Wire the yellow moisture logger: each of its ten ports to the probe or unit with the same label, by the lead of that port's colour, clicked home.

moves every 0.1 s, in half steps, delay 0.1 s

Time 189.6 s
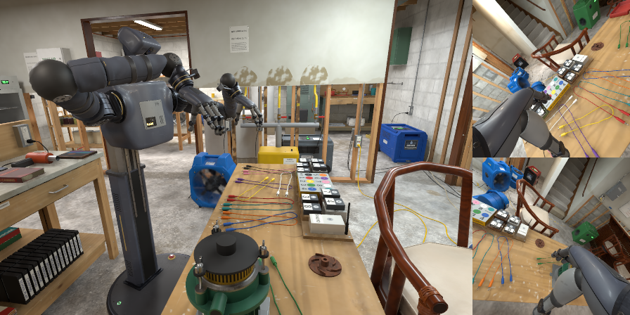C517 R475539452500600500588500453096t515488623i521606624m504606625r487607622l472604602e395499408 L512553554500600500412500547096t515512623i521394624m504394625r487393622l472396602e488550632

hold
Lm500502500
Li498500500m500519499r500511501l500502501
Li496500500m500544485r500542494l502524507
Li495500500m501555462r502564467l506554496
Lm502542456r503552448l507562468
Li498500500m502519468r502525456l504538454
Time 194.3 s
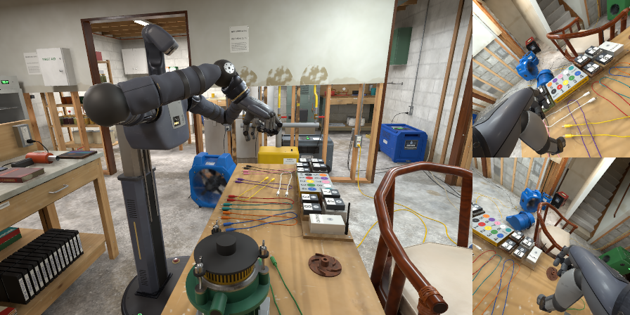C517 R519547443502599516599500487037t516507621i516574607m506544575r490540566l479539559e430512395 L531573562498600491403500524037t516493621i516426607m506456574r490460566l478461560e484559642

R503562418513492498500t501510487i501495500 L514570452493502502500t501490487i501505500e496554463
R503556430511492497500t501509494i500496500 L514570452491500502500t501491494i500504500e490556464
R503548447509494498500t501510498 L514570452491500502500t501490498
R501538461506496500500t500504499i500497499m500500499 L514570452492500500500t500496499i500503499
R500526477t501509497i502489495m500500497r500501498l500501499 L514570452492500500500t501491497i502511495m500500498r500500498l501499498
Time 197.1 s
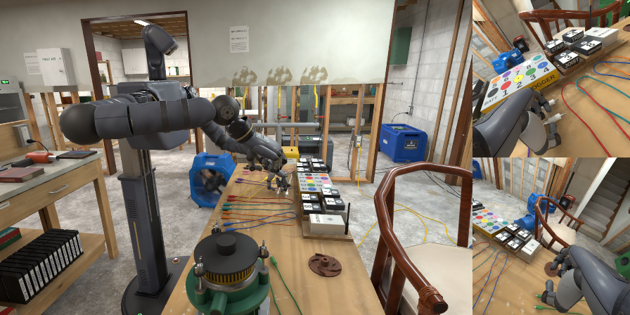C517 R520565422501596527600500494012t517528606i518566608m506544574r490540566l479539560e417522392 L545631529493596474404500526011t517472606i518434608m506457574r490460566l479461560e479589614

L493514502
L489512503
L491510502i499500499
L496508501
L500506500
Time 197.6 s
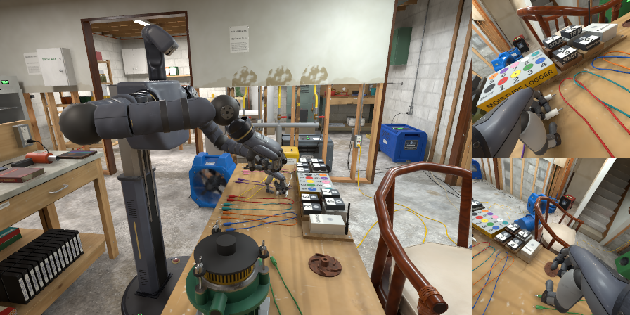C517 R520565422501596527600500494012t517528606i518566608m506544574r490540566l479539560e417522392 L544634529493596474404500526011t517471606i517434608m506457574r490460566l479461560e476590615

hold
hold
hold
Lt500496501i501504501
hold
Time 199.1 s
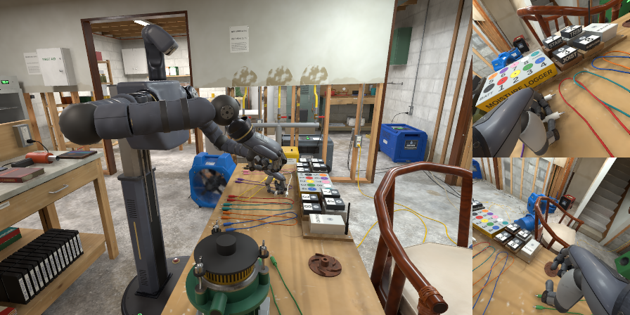C517 R520565422501596527600500494012t517528606i518566608m506544574r490540566l479539560e417522392 L544634529493596474404500526000t518465605i519444606m506456572r490460564l479461557e476590615

Lm500500497r500500497
Lm500500497l500500498
Lt502487493m500500497r500500497l500500498
L499498502
L499490502m500500497r500499497l500499498
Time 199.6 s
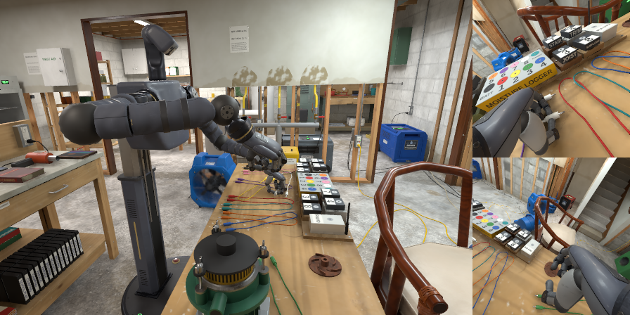C517 R520565422501596527600500494012t517528606i518566608m506544574r490540566l479539560e417522392 L544634529493596474404500526000t518465605i519444607m506456567r490460560l479460554e476590615

L503464503t501488494i502512494m500500497l500499498e514488510
L506430508t500493497i501508497r500499498l500499498e522476519
L514404525501504496500t500495497i500506497m500499498r500499498e527466531
L522388546503508490500t501495497i499506496l500499499e529454544
L530382561504510487500t502493496i502508495m500499499r500499499e528444554
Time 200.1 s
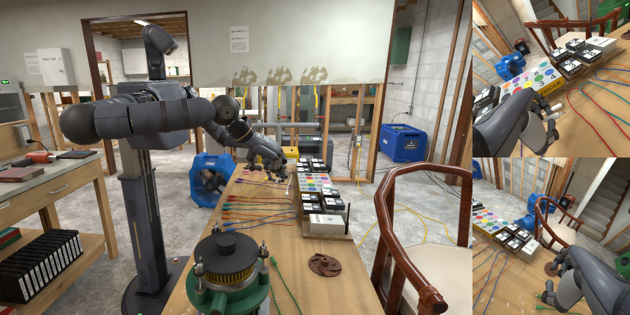C517 R520565422501596527600500494012t517528606i518566608m506544574r490540566l479539560e417522392 L546617533495597474404502528000t517465606i518444608m506456564r490459557l478459551e480585619

L534384568505514483500t501491496i502509495r500498499
L536386571506516481500t501490495i502510494
L535386573506516481500t501491496
L535388573504518480500t501492497i501508496
L535388573502518478500t501494498i501506497
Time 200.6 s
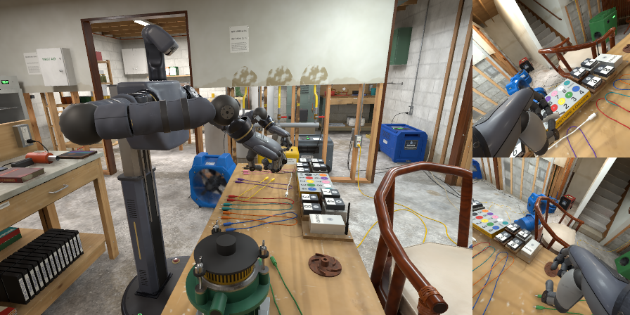C517 R520565422501596527600500494012t517528606i518566608m506544574r490540566l479539560e417522392 L556585553509597479411517541001t518465606i519444608m506455563r490457556l478458551e485568635

L534386570500518477500r499500500
L531382567498520479500t501494497
L523378557498520479500
L514370539498520479500
L505366526496520478500
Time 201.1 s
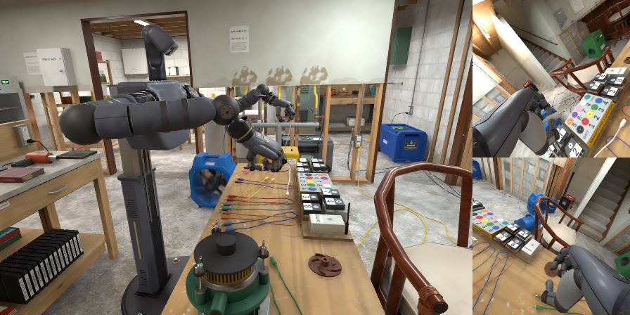C517 R520565422501596527600500494012t517528606i518566608m506544574r490540566l479539560e417522392 L564552570525594476425535557001t518465606i519444608m506455563r490457556l478458551e483551647

L497364518494522477500t501492496i501508495
L494364513492522477500t501491496i502509495
L496364513492522479500t501489495i502510494
L496362513492522479500t501488494i502512493
L496364513490524478500t501487493i501513491
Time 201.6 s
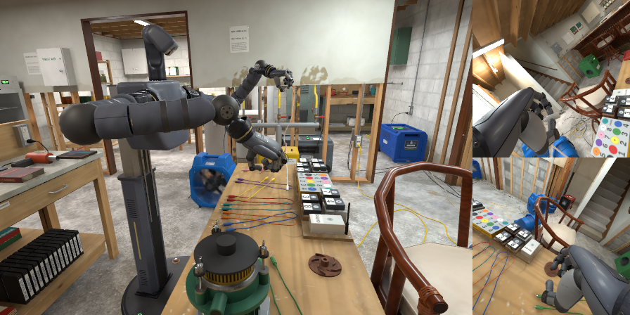C517 R520565422501596527600500494012t517528606i518566608m506544574r490540566l479539560e417522392 L564513575538585463448553567000t518465606i520444608m506455563r490457556l478458551e489542646

L496364513489524480500t502486493
L498364514489524482500t502485492i502515491
L495378511489522482500
L489400501488520484500
L478442481491514489500
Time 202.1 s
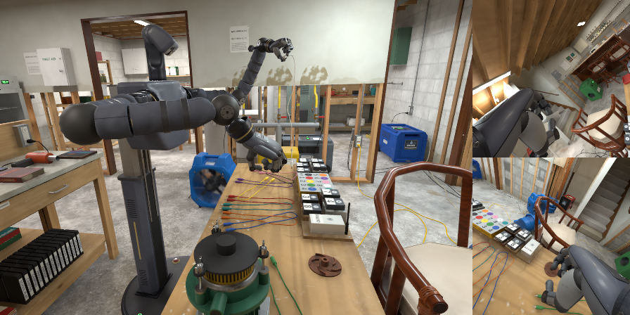C517 R520565422501596527600500494012t517528606i518566608m506544574r490540566l479539560e417522392 L562477577543572446475567570000t518465606i519444608m506455563r490457556l478458551e502528635

L461494455496508493500e498516501
L445538430502504494500t502486493i503513492e485542516
L432562412507502492500t501491496i502509495m500500499
L424574401514500487500t501490495i502510494
L421576398522498481500t501488494i502511493
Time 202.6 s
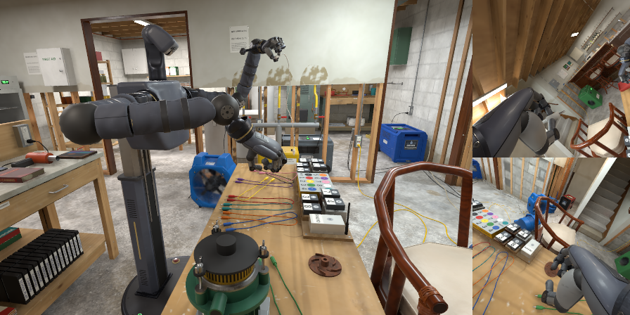C517 R520565422501596527600500494012t517528606i518566608m506544574r490540566l479539560e417522392 L549482560546569444485568572000t519465606i519444608m506455562r490457556l478458551e502532635

L431584399527498479500t501487493i502513492
L451596403528498477500t501485492i502514490m500500501
L479610413528496477500t502484492i499515490
L508620427528496477500t503486493i500513492
L525626434526494474500t503485492i502514491
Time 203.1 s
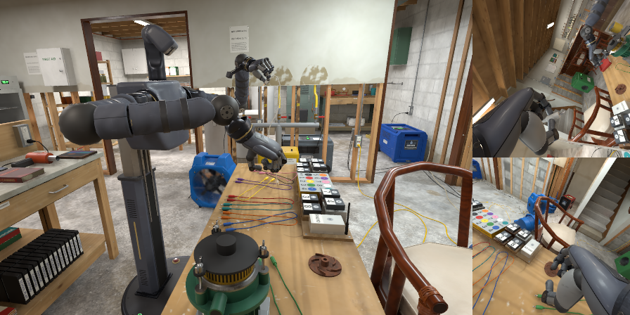C517 R520565422501596527600500494012t517528606i518566608m506544574r490540566l479539560e417522392 L537509534562570464494549587000t518465606i519444608m506455563r490457556l478458551e503539632

L531630436526492474500
L531628436526492474500
L532628439524490474500
L534630439524488474500
L535632437522488473500
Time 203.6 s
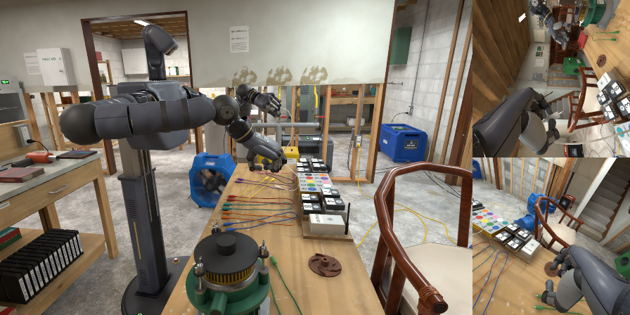C517 R520565422501596527600500494012t517528606i518566608m506544574r490540566l479539560e417522392 L547548516581557489496525597000t518465606i519444608m506455563r490457556l478458551e505559617

L535630435522486473500
L535630435522484473500
L543618425520484473500
L555600410518486472500
L565580398515486477500
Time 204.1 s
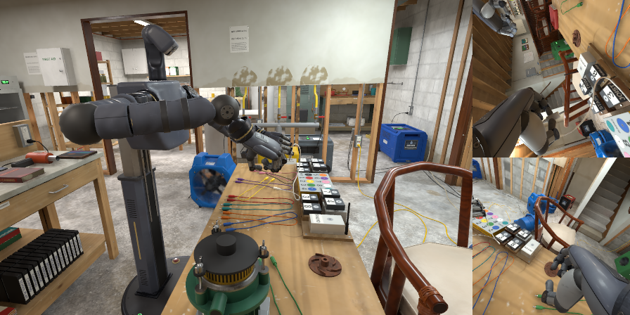C517 R520565422501596527600500494012t517528606i518566608m506544574r490540566l479539560e417522392 L558578499592538508488509599000t518465606i519444608m506455563r490457556l478458551e500575599

L569560391511488482500e498500368
L567548397508494488500
L557552419504498495500
L538552447e498480429
L521538479500500500500e504482466
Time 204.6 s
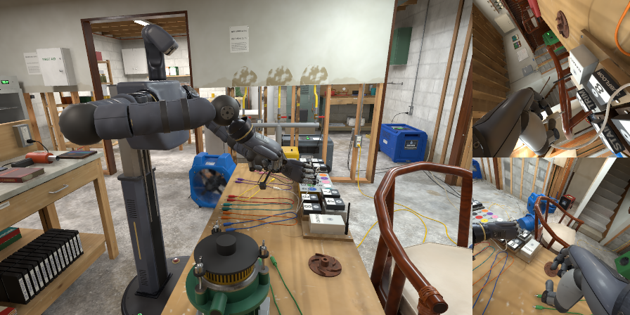C517 R520565421501596527600500494012t517528606i518566608m506544574r490540566l479539560e417522392 L574595471595525517482503598000t518465606i519444608m506455563r490457556l478458551e498575562

L510520501e504492493
Lt502486493i503513492e504498501
Lt502491496i502509495m500500499
Lt501493497i501507496
hold
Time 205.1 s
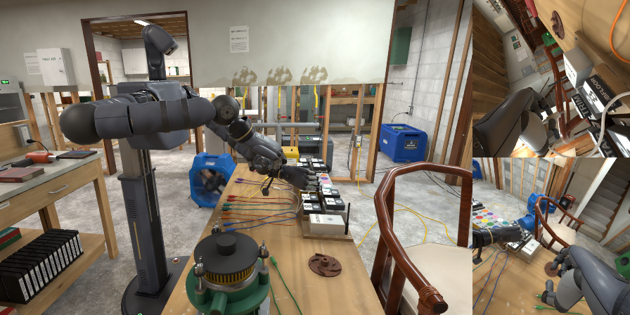C517 R520565422501596527600500494012t517528606i518566608m506544574r490540566l479539560e417522392 L575598471595525517482503598000t519465606i519444608m506455563r490457556l478458551e499574562

hold
hold
hold
L500510500
L500524500502500501500e504494495
L498544499506500502500e509486492
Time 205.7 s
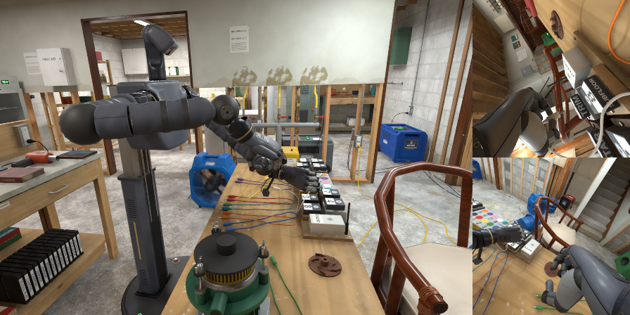C517 R520565422501596527600500494012t517528606i518566608m506544574r490540566l479539560e417522392 L575599471595525517481503598001t519465606i518444608m506455562r490457556l478458551e499574561

L499554502508502502500e508486488
L501546502506502502500e503490488
L501530502504500501500e501492490
L500516500e502494492
L498510499e504494495
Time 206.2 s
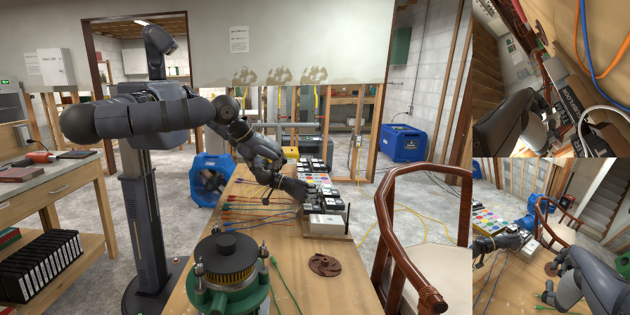C517 R520565422501596527600500494012t517528606i518566608m506544574r490540566l479539560e417522392 L575611471595525518482497598001t519465606i518444608m506455562r490457556l478458551e500571559

L500510500
L500510500
hold
hold
Lt501491496i502509495m500500501
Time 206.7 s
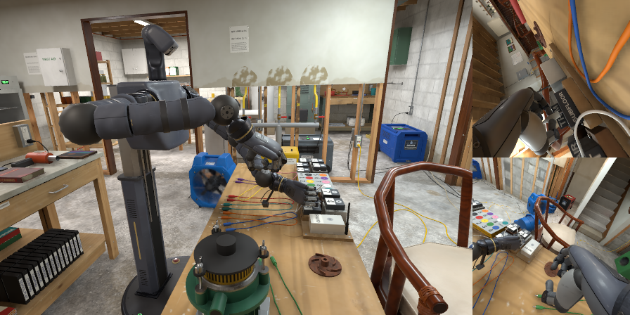C517 R520565422501596527600500494012t517528606i518566608m506544574r490540566l479539560e417522392 L575612471595525518482497598001t518465606i518444608m506455562r490457556l478458551e500571557

Lt501490495i502510494
Lt502486492i503514491
L501506502t503479487i505520485m500500501r500500501
L501510502t504474482i506524480
L501514504
L500520506m500500499r500500499
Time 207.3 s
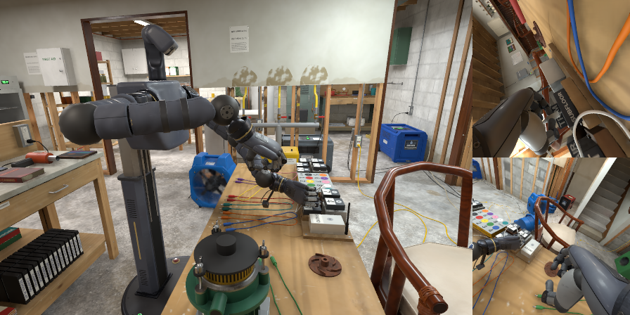C517 R520565422501596527600500494012t517528606i518566608m506544574r490540566l479539560e417522392 L575613471595525518482497598000t518464606i519444608m506455563r490457557l478458551e500571557

L501522504
L500526506i506525480
L500526506
L502526507
L502520507502500501500
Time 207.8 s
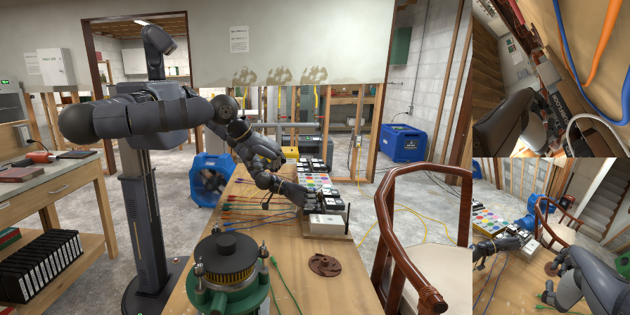C517 R519565422502596527600500494012t517528606i518566608m506544574r490540566l479539560e417522392 L575615471595525518482498598000t518463605i519444608m506455562r490457556l478458551e499572556

L502518507
L503508503
L504500501
L504500501
hold
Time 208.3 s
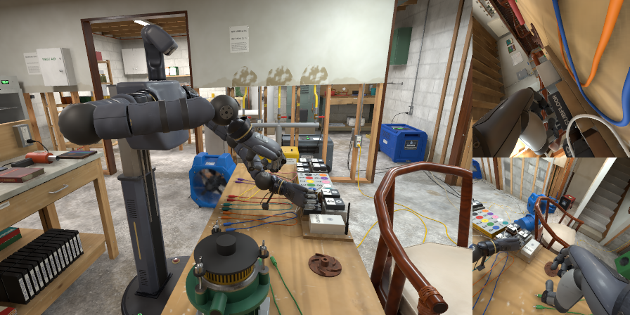C517 R520565422501596527600500494012t517528606i518566608m506544574r490540566l479539560e417522392 L575615471595525518482497598000t519464606i519444608m506455562r490457556l478458551e499572557

Lt503475482
hold
Lt502480487i505520486
L502500501t500493496i501508496
L498498501t500501500i500499500
L496494501t500502500i500498500
L492486500t500503500i500498500
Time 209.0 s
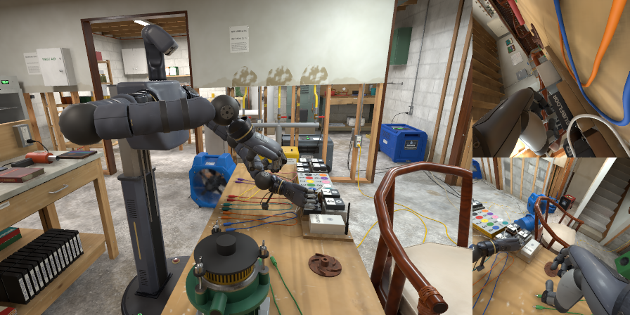C517 R520565422501596527600500494012t517528606i518566608m506544574r490540566l479539560e417522392 L575615471595525518482497598002t519465606i518442609m506455562r490457556l478458551e499572557

L480464498t500504500i500497499
L469442499499502504500i499495499m500501505r500500503l501502504
L458424509499506512500t499502500m500501506r500501504l500501503e533478553
L451418525496510522500m500499507r500502507l501502506e542468572
L449426548496516534500t499500500m500500506r500501504l500501503
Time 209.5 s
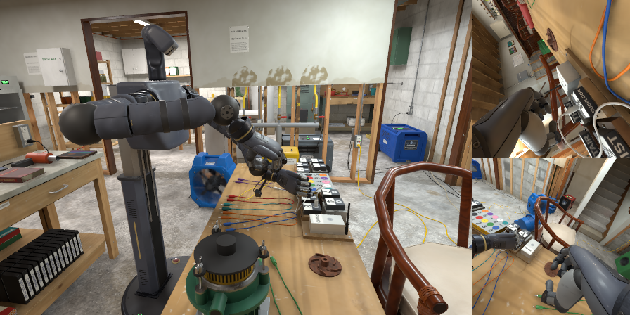C517 R520565422501596527600500494012t517528606i518566608m506544574r490540566l479539560e417522392 L567601472594531514486497599008t518469606i518437608m506456567r490458559l478460554e503570565

L450440565497522545500m500500505r500499503l500500503
L453458576498524549500m500500502r500500502l500500502
L460478582500524552500i500501500m500500502r500500502
L469490585501524552500
L476496585506524552500r500501501l501500501
